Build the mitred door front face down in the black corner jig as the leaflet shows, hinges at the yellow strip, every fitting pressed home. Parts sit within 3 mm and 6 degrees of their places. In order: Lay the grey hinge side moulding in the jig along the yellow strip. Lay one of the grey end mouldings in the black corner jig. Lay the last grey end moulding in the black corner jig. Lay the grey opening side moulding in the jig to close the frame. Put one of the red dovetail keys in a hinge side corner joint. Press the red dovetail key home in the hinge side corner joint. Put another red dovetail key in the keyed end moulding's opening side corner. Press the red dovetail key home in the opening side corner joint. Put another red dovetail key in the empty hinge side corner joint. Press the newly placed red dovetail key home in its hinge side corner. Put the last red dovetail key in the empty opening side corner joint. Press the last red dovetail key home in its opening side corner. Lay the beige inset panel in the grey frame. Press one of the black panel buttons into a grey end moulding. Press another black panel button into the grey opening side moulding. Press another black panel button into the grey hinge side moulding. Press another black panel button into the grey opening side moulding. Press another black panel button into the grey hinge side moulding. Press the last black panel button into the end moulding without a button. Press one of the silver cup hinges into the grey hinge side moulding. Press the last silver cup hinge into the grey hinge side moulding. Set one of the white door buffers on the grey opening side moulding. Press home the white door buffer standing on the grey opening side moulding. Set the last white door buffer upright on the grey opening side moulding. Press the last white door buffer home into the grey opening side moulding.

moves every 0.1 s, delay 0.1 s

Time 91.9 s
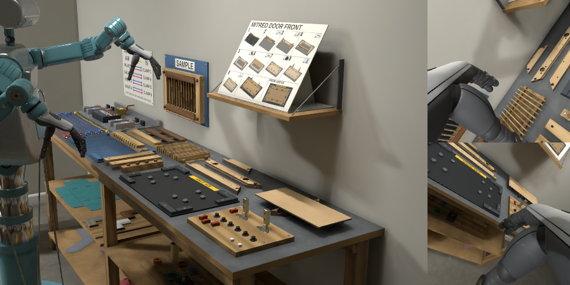C514 R383607654500600500598500520096t515488623i521606624m504606625e303599657 L429571810500600500402500480096t515512623i521394624m504394625e366547863

hold
R500503499
R499513497500501500500e500512509
R498528495e502527521
R499539498e506536531
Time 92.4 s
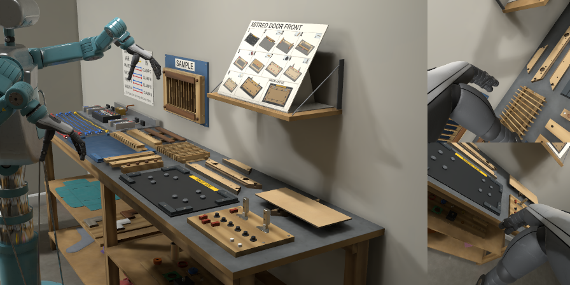C514 R383611653500600500598500520096t515488623i521606624m504606625e303601658 L429571810500600500402500480096t515512623i521394624m504394625e366547863

R501540503e507534532
R502528505e506523523
R501512503e503510511
hold
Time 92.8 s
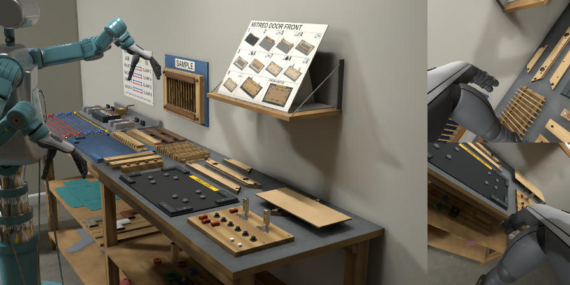C514 R383625654500600500598500519096t515488623i521606624m504606625e306614670 L429571810500600500402500480096t515512623i521394624m504394625e366547863

R500500500
hold
hold
R503502513t500505501i500495501m500494500 L492501511500499500500
R507505528t500511501i500489501m500489500 L483502523500497500500
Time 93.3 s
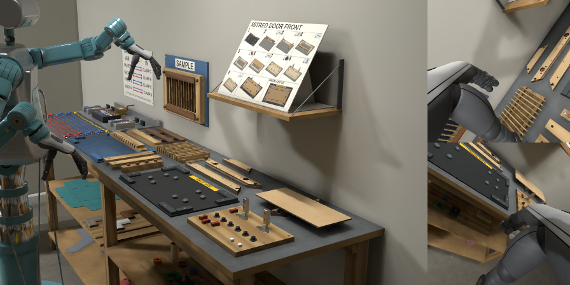C514 R383625654500600500598500520096t515488623i521606624m504606625e306614671 L429571810500600500402500480096t515512623i521394624m504394625e366547863

R511507542i500488501m500488500 L474504535500495500500
R514508551t500512500i500488500m500488500 L468505542500494500500
R515510556t500512500i500489500m500488500 L465505546500494501500
R516510558t500512501i500493501m500496500e511514518 L464505547500494501500e466500544
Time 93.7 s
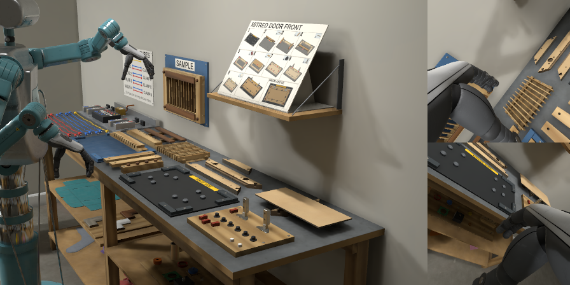C514 R388628670500600500598500519079t515500624i521593626m504594625e306618675 L419572823501600500404501474096t515512623i521394624m504394625e360549876

R516510558t500503500i500499500m500499500e515514519 L464506548500494501500e460495543
R516510558t500503500i500499500m500499500e517514520 L463505548500494501500e457498540
R516511558t501518498i500488499m500492499e518513521 L463505548500494501500e455503536
R516511558t500501500i500500499m500498500e520512524 L464505548500494501500
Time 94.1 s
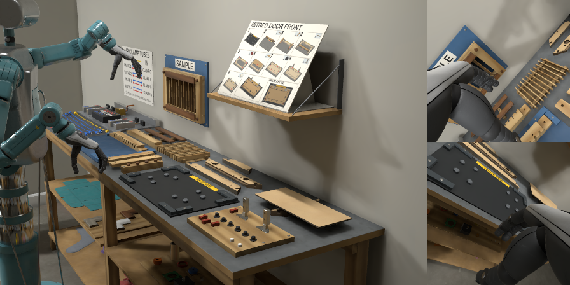C514 R394632694500600500598500519064t515508625i521587626m504588625e312624683 L404574843501600500406500465096t515512623i521394624m504394625e343550893

R516510558t500504500i500497500m500497500e521512527 L464505548500493501500
R515510558t499490500i500505500m500501500e522511530 L464506548500493501500
R515511558i500502500e521510532 L464506547500494501500
R516511559m500501500e523506526 L465505546501494500500
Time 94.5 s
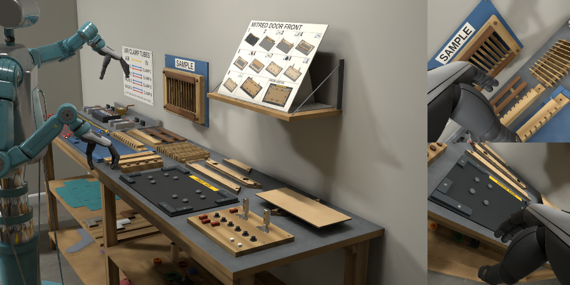C514 R401637718500600500598500519054t515514625i521582626m504584625e321629694 L388577863500600500410500457096t515512623i521394624m504394625e321552906

R516510558t500498500e525502520 L469504541500495500500
R515510556e528499513 L473503535500495501500
R513509550e527498512 L479503527500496501500
R512508543e525497510 L485503520
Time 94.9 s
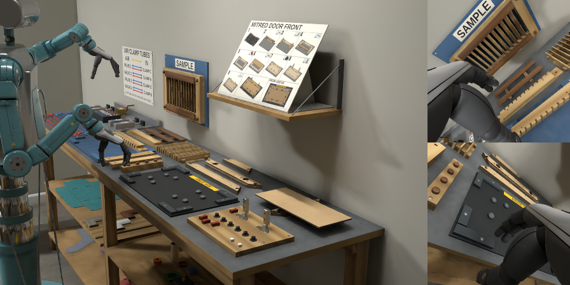C514 R407641743500600499598500519061t515509624i521585625m504585625e332630703 L375578880500600500413500450096t515512623i521394624m504394625e298553910

R509506533e519497510 L492501511500499500500
R507504524e514497507
R504503513e508499503
R501501505
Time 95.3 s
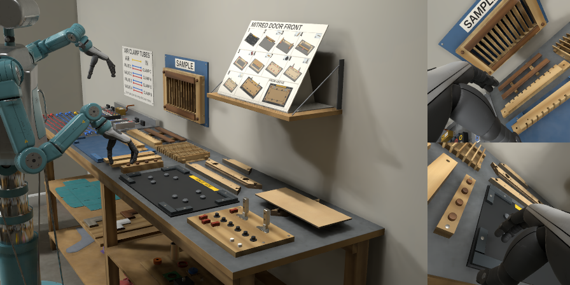C514 R411644758500600499598500519061t515509624i521585625m504585625e341629708 L371579886500600500415500448096t515512623i521394624m504394625e290553910

hold
hold
hold
R500498499e497498501 L500498500
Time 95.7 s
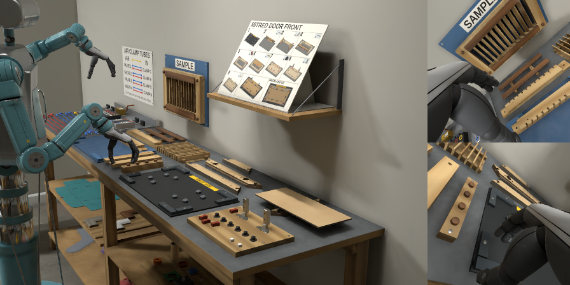C514 R411644759500600500598500519061t515509624i521585625m504585625e342629708 L371579886500600500415500448096t515512623i521394624m504394625e290553910

R500491499e494492506 L500491500e501493500
R500482500e492485510 L499482500e501487500
R500477500e493480511 L499477500e502484500
R500477500e493479510 L500477500e503484500
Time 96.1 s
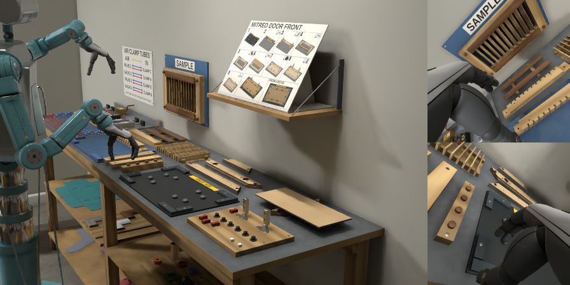C514 R412639759500600500598500520061t515509624i521585625m504585625e340626710 L371574886500600500415500448096t515512623i521394624m504394625e291551910

R500483500e492481509 L501483500e503486500
R500491500e493489508 L501491501e502494500
R500498500e495497506
hold
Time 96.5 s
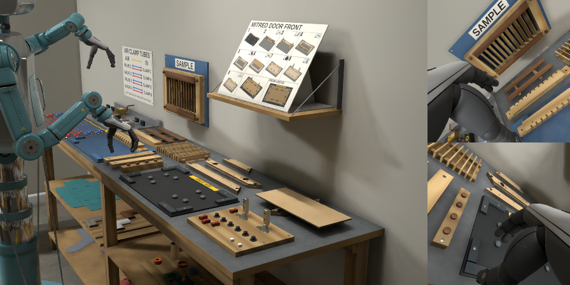C514 R411633759500600500598500520061t515509624i521585625m504585625e337618714 L371568886500600500415500448096t515512623i521394624m504394625e292545910

hold
hold
hold
B500498503
B499492510
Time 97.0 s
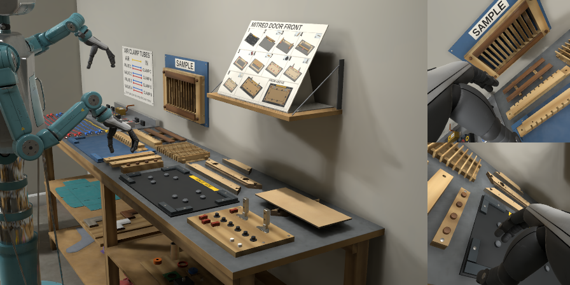C514 R412633759500600500598500519061t515509624i521585625m504585625e337618715 L371568886500600500415500448096t515512623i521394624m504394625e292546910

L500500499 B499485519
B498477527
B498470536
B498464544
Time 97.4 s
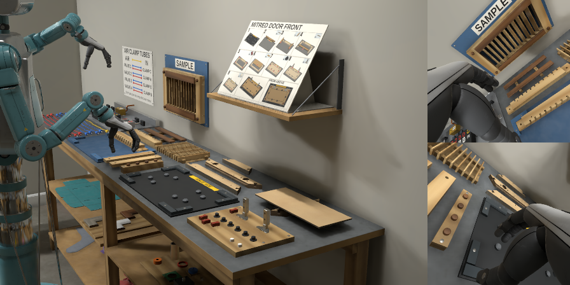C514 R413633759500600500597500525061t515509624i521585625m504585625e341618711 L365568884500600500417500444096t515512623i521394624m504394625e285546903

B498458551
B498453557
B498448563
B498444569
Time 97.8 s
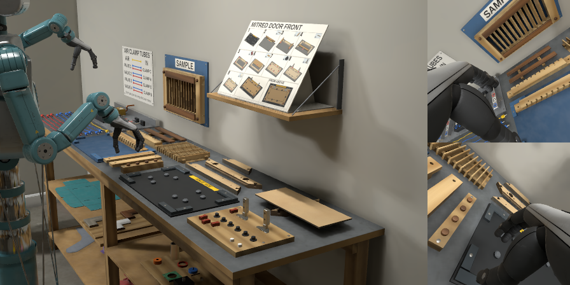C514 R417633759500600500592500539061t515509624i521585625m504585625e353618701 L351568875500600500427500432096t515512623i521394624m504394625e269545882

B499441573
B499438576
B499436579
B498435580
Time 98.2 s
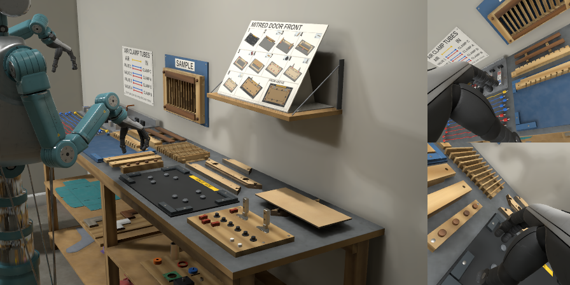C514 R423633761500600500581500559061t515509624i521585625m504585625e373618690 L333568859500600500444500417096t515512623i521394624m504394625e251545848

B498434580
B499435579
B499436578
B499439576
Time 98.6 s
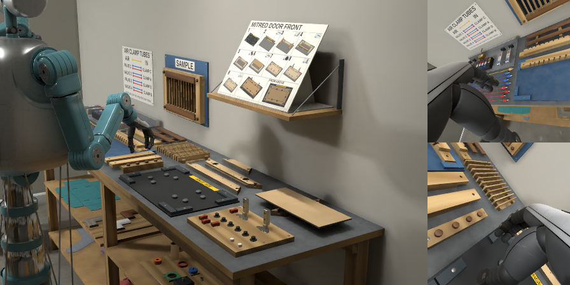C514 R429633763500600500564500577061t515509624i521585625m504585625e398618683 L317568837500600500466500406096t515512623i521394624m504394625e241545806

B498442572
B498445567
B498449562
B498454556
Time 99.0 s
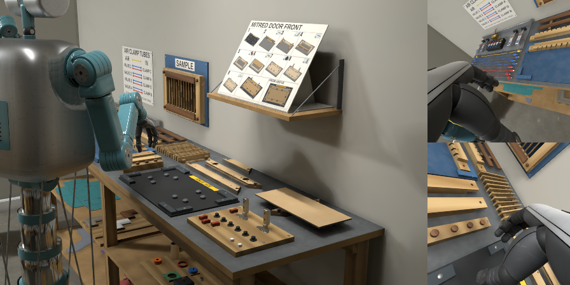C514 R433633768500600500545500589061t515509624i521585625m504585625e422618682 L309568814500600500488500401096t515512623i521394624m504394625e241545767

B498460549
B498467542
B499473534
B499479526
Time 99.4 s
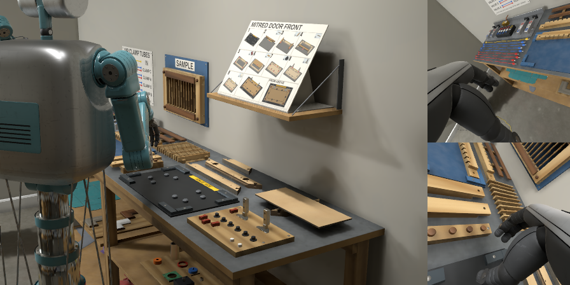C514 R436633771500600500531500595061t515509624i521585625m504585625e438618685 L306568798500600500504500400096t515512623i521394624m504394625e246545741

B499486517
B499494508
hold
hold
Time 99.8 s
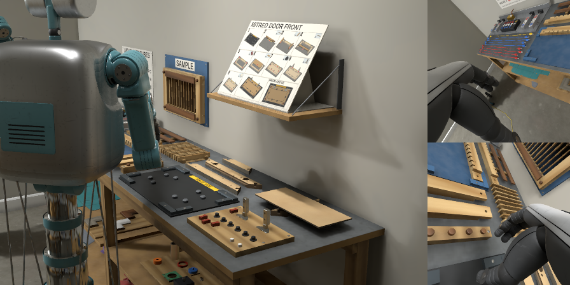C514 R437633773500600500526500597061t515509624i521585625m504585625e443618686 L305567792500600500509500400096t515512623i521394624m504394625e249546731

hold
hold
hold
hold
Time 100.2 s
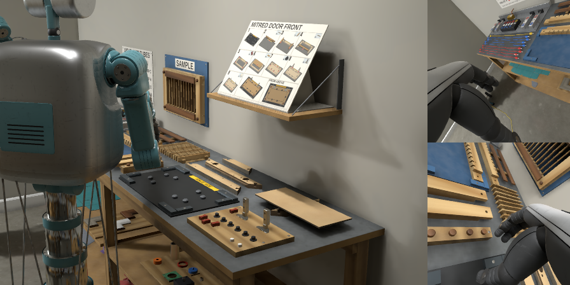C514 R437633773500600500526500597061t515509624i521585625m504585625e443618686 L305568792500600500509500400096t515512623i521394624m504394625e248546732

R513503499500504500500e515498498
R528506497500508500500e529496495
R542508496500512500500e528496491
R550509495500515500500e519497489
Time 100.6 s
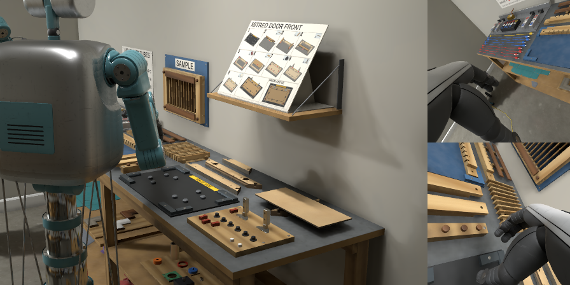C514 R442634772500600500531500595061t515509624i521585625m504585625e449617685 L305568792500600500509500400096t515512623i521394624m504394625e248546731

R555511494500517500500e514498489
R557512493500517500500e513498491
R558512494500517500500e512498494
R558511494500518499500e512497496
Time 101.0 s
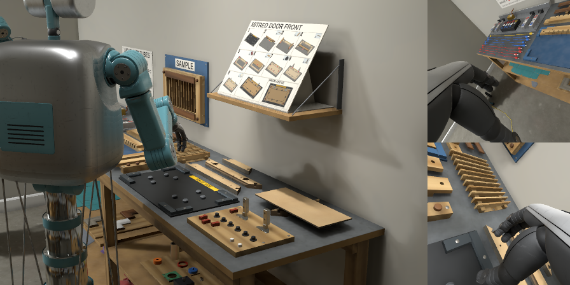C514 R464638770500600500552501585061t515509624i521585625m504585625e456616681 L305568792500600500509500400096t515512623i521394624m504394625e248546731

R558511494500518499500
R558511494500517499500
R557511494500517500500
R555511494500517500500
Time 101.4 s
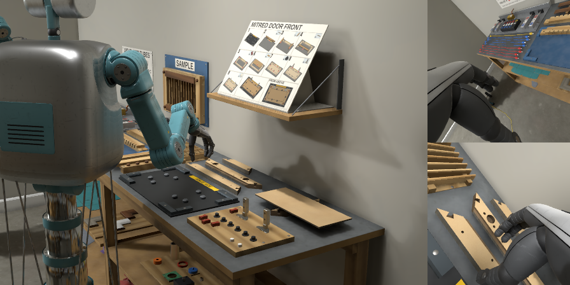C514 R489643767500600500572501570061t515509624i521585625m504585625e461615681 L305568792500600500509500400096t515512623i521394624m504394625e248546731

R549510494500515499500
R541509495500512499500
R528511497501508499500
R517513498500505499500
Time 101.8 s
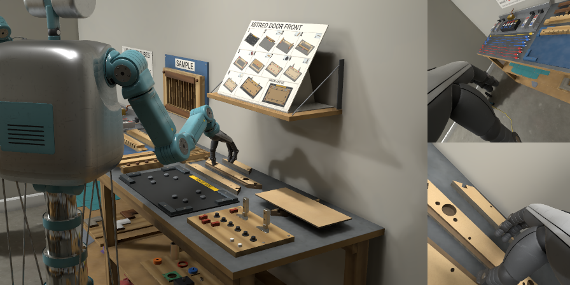C514 R510647765499600500585501553061t515509624i521585625m504585625e465612684 L305568792500600500509500400096t515512623i521394624m504394625e248546731

R507509499
R502503500
hold
hold
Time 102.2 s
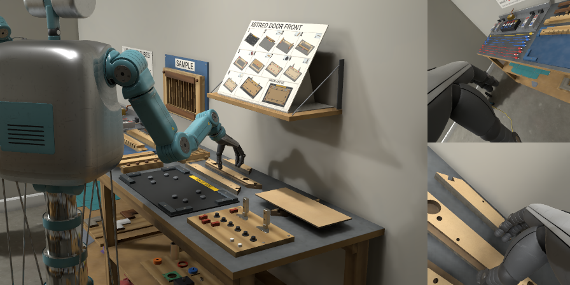C514 R514651765500600500587500549061t515509624i521585625m504585625e466612685 L305568792500600500509500400096t515512623i521394624m504394625e248546731

R499513501501500500500t500503500i500497500m500497500
R498524501t500506500i500495500m500495500
R498520500i500495500
Rt500505500i500495500m500495500
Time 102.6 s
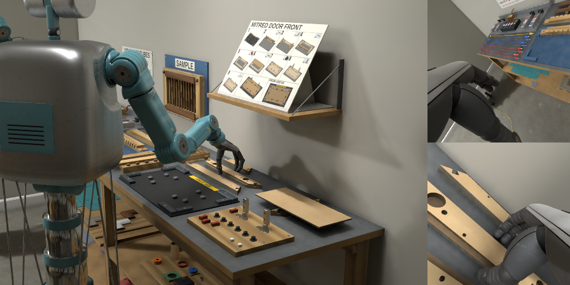C514 R514657765500600500587500549054t515512624i521581625m504582625e465612685 L305568792500600500509500400096t515512623i521394624m504394625e248546731

Rt500504500i500495500m500495500
Rt500504500i500495500m500495500
Rt500504500i500495500m500495500
Rt500504500i500501500m500495500
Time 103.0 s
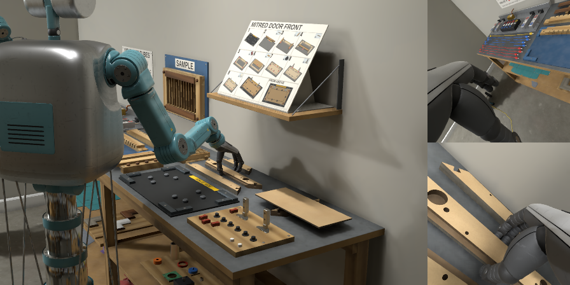C514 R514658765500600500587500549044t515517624i521576625m504576625e464613685 L305568792500600500509500400096t515512623i521394624m504394625e248546731

Rt500499500i500499500m499500500
Rt501508499i500494499m500498499
Rt501517497i500488498m500495498
Rt502524495i499485497m501492498
hold
R500495500t502524494i499484496m500491498
R500486500
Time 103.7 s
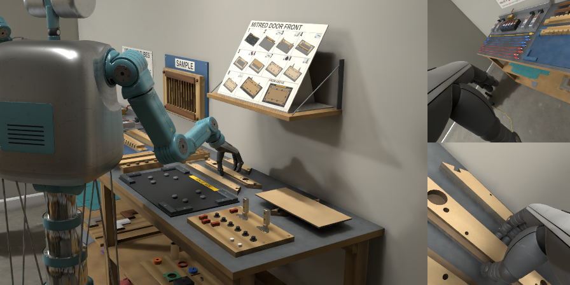C514 R514658765500600500587500549040t515520624i521574625m504575625e464613685 L305568792500600500509500400096t515512623i521394624m504394625e248546731

R496478495
R486477487i500484497
R474483476
R465491468e485509465
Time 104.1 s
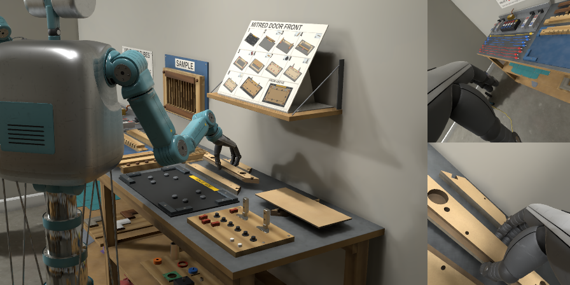C514 R510650761500600501587500549039t515520624i521574625m504574625e464613682 L305568792500600500509500400096t515512623i521394624m504394625e248546731

R460496463e482509459
R458498461499499500500
R459499463
R461499465
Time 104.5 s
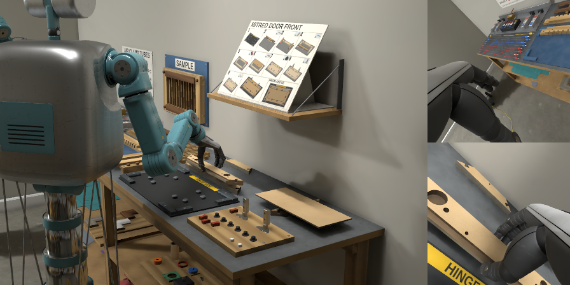C514 R493648746500600500587499549039t515520624i521574625m504574625e457617666 L305568792500600500509500400096t515512623i521394624m504394625e248546731

R468502471500499501500
R479508480
R488510489
hold
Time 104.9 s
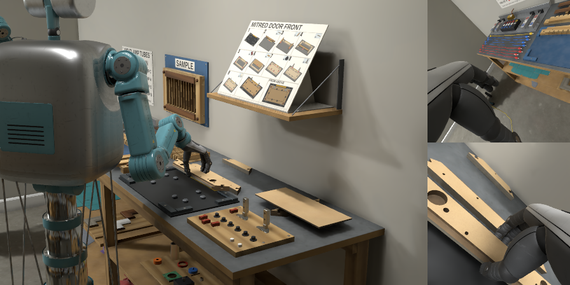C514 R482650735500600501586500550039t515520624i521574625m504574625e448617652 L305568792500600500509500400096t515512623i521394624m504394625e248546731

hold
Rt501523494
hold
R500500500
R500502500
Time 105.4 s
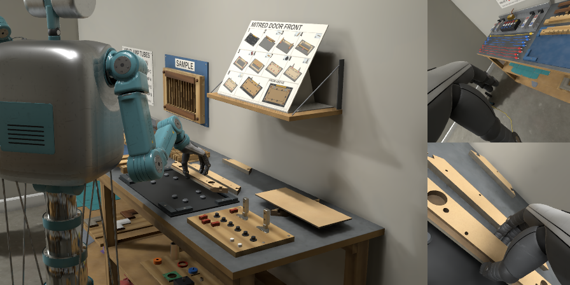C514 R481651735500600500586500550039t515520624i521574625m504574625e447617651 L305568792500600500509500400096t515512623i521394624m504394625e248546731

R500504499
R500506499
R500506500501500500500
R500505500
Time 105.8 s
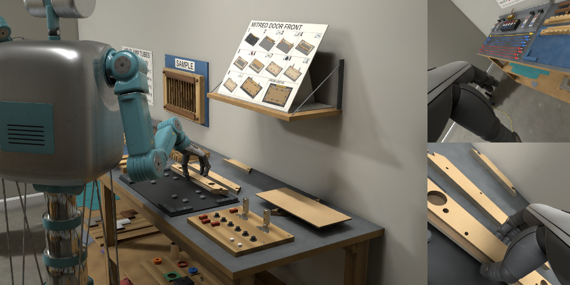C514 R481652734500600500586500550039t515520624i521574625m504574625e446617651 L305568792500600500509500400096t515512623i521394624m504394625e248546731

R500505500
R500505500
R500505500
R500505499
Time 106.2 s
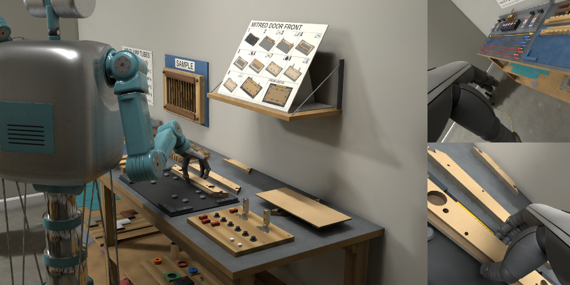C514 R481655735500600501586500550039t515520624i521574625m504574625e446617650 L305568792500600500509500400096t515512623i521394624m504394625e248546731

R500504500
hold
hold
hold
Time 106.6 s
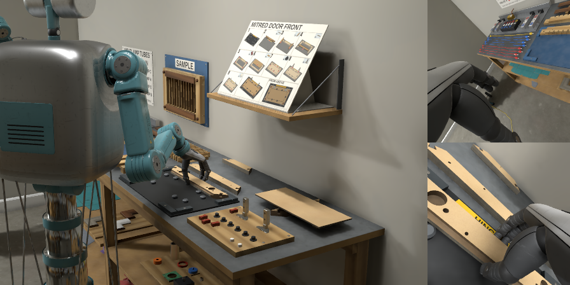C514 R481656734500600501586500550040t515519624i521574625m504574625e445617650 L305568792500600500509500400096t515512623i521394624m504394625e248546731

R500500500t500514497i500491498m501495499
Rt500503500i500498500m500499500
R500499500t500499500i500501500m500501500
R500497500t500499500i500502500m500502500
R500488500t500499500i500502500m500502500
R500480500t500498500i500502500m500503500
R500484500t500494500i500506500m500506500
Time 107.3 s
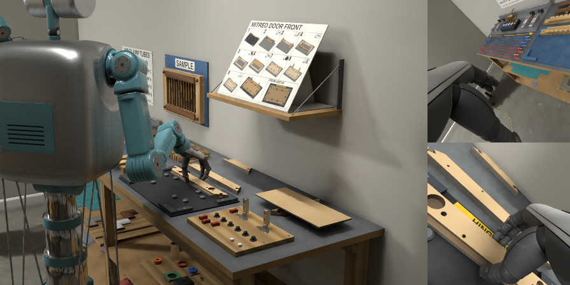C514 R481653734500600501586500550044t515517624i521576626m504576625e446617650 L305568792500600500509500400096t515512623i521394624m504394625e248546731

Rm500505500
hold
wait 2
Rt502515500i500510500m500512501
Rt501513501i499504501
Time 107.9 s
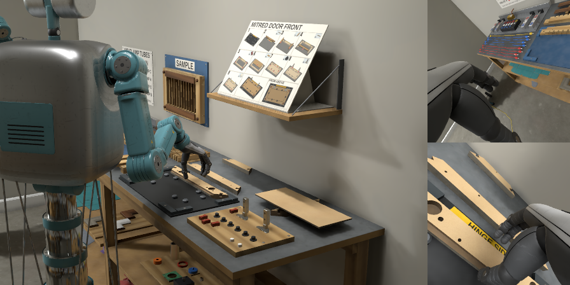C514 R481650734500600501586500550055t515512624i521582626m504582625e446617651 L305568792500600500509500400096t515512623i521394624m504394625e248546731

Rt501513501i499503501m500512501
Rt501513500i499501501m500512500
Rt502514499i500503500m500511499
Rt502515498i500504500
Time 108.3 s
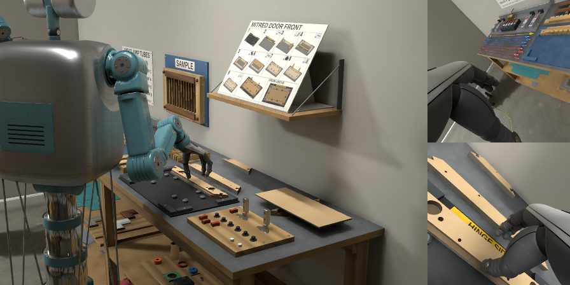C514 R481650734500600501586500550050t516526625i521587627m504596627e446617651 L305568792500600500509500400096t515512623i521394624m504394625e248546731

Rt502512498i500504500
hold
Ri500503500
Ri500504500
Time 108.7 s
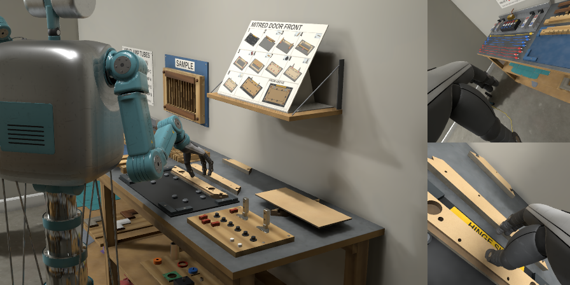C514 R481650734500600501586500550041t519542623i521592627m504604626e446617651 L305568792500600500509500400096t515512623i521394624m504394625e248546731

hold
Ri500504500
Ri500505499
R504498505500500499500i500506499
R511494515501500498500i500505499e511501514
